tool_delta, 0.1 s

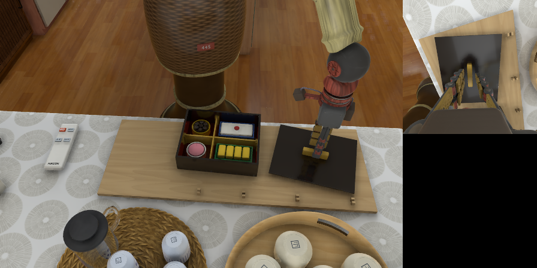R 283 726 566, 0 100 0, -32 0 -95, 30. Camera 792, -3 76 65, 100 4 0

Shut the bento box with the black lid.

R500501516501501500479
